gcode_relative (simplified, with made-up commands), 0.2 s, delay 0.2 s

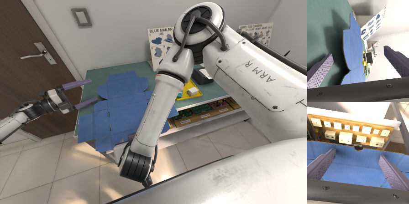R 352 1 851, 57 0 -82, -1 100 0, 109. L 655 179 931, 42 -90 -13, -3 -16 99, 128. Base. Head -17 49. Camera 145 -23 1324, 63 -20 -75, -30 -95 0

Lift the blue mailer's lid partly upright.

T2 G91 G1 X-0.3 Y-34.5 Z-0.1
